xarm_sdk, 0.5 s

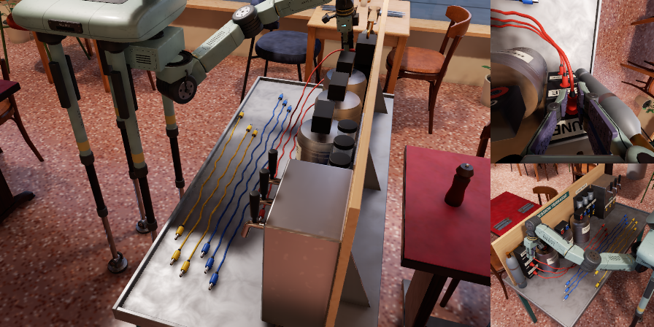R 773 375 268, 16 22 -96, -1 98 22, 15. Base. Camera 879 -1230 922, -24 75 -62, 95 31 0
arm.set_servo_cartesian([773.2, 375.0, 267.5, 167.4, 9.0, 178.6])
arm.set_gripper_position(109)
base.move(0.0, 0.0, 0.0)

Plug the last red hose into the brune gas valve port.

arm.set_servo_cartesian([782.3, 373.0, 266.8, 167.3, 10.2, 178.1])
arm.set_gripper_position(0)
base.move(0.3, 0.0, 0.0)
